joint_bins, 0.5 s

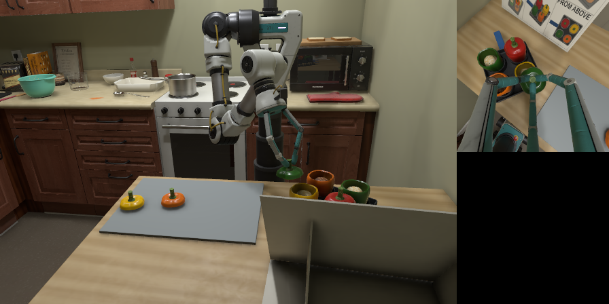R joints 22 0 -34 127 9 -111 133, 537 14 149, 48 28 -83, 6 -96 -28, 9, tips 0 -12 199, 9 6 199, -9 5 199. Torso joints 454. Base. Camera 1356 -89 544, -91 -7 -40, -5 100 -4

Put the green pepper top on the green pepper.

142 94 92 86 97 136 161 0 128 128 128 128 127 128 128 128 128 128 128 128 128
